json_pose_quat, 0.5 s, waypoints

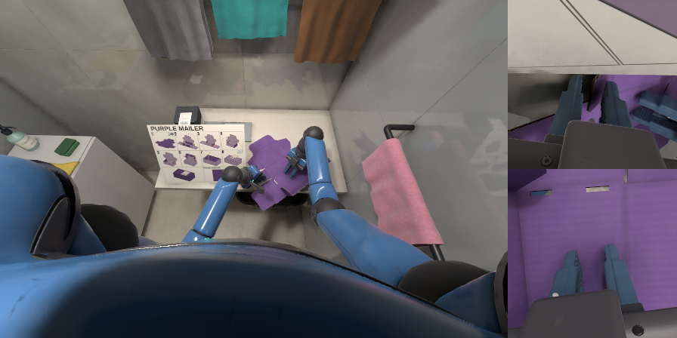R 513 -93 19, -33 26 -91, 61 79 0, 25. L 467 37 24, 43 -43 -80, 57 -56 60, 22. Base. Camera 93 12 801, 47 7 -88, 15 -99 0
{"right": {"position": [0.513, -0.093, 0.019], "rotation": [0.200, -0.315, -0.925, -0.071], "gripper": 0.025}, "left": {"position": [0.467, 0.037, 0.024], "rotation": [0.294, 0.876, 0.364, 0.121], "gripper": 0.022}, "base": [0.000, 0.000, 0.000]}

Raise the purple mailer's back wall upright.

{"right": {"position": [0.510, -0.096, 0.013], "rotation": [0.205, -0.316, -0.924, -0.068], "gripper": 0.026}, "left": {"position": [0.488, 0.022, 0.030], "rotation": [0.314, 0.869, 0.360, 0.133]}, "base": [0.000, 0.000, 0.001]}
